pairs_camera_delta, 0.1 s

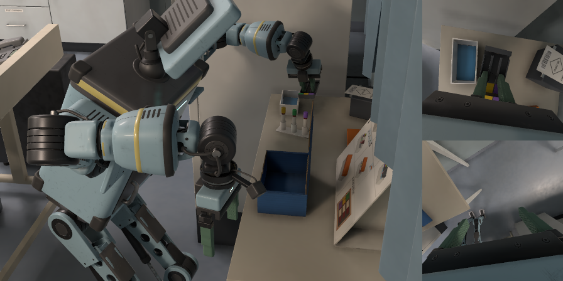R 20 179 1227, 4 86 51, -40 48 -78, 110. L 344 -188 2207, 26 60 76, 93 4 -36, 23. Base. Camera 1085, -4 -86 -51

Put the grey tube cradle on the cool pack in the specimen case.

R: position x=+0 y=+0 z=+0 | L: position x=+4 y=-4 z=+28 rotation rx=-0.5 ry=-5.6 rz=-4.0 grip=-2 | base forward=+0 left=+0 turn_left=+0.0
